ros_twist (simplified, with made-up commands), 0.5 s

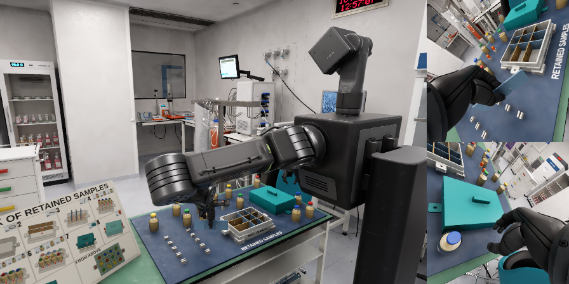R 495 -332 1013, 0 0 -100, 71 70 1, 29, tips 13 18 104, 20 60 106, 5 60 105, -8 34 56, -18 33 50. L 374 256 1008, -4 -3 -100, -81 58 1, 0, tips 13 -34 104, 20 -45 105, 6 -46 105, -8 -35 51, -18 -34 46. Base. Camera -328 695 1515, 82 -53 -22, -54 -84 1

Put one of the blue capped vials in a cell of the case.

right_twist: {linear: {x: 0.000, y: 0.000, z: 0.000}, angular: {x: 0.00, y: 0.00, z: 0.00}}
right_gripper: {position: 0.030}
right_thumb: {thumb_x: 0.000, thumb_y: 0.000, thumb_z: 0.000}
right_index: {index_x: 0.000, index_y: 0.000, index_z: 0.000}
right_middle: {middle_x: 0.000, middle_y: 0.000, middle_z: 0.000}
right_ring: {ring_x: 0.000, ring_y: 0.000, ring_z: 0.000}
right_little: {little_x: 0.000, little_y: 0.000, little_z: 0.000}
left_twist: {linear: {x: 0.029, y: -0.119, z: 0.001}, angular: {x: -0.06, y: 0.02, z: -0.67}}
left_gripper: {position: 0.000}
left_thumb: {thumb_x: 0.000, thumb_y: 0.000, thumb_z: 0.000}
left_index: {index_x: 0.000, index_y: 0.000, index_z: 0.000}
left_middle: {middle_x: 0.000, middle_y: 0.000, middle_z: 0.000}
left_ring: {ring_x: 0.000, ring_y: 0.000, ring_z: 0.000}
left_little: {little_x: 0.000, little_y: 0.000, little_z: 0.000}
cmd_vel: {linear: {x: 0.000, y: 0.000}, angular: {z: 0.000}}
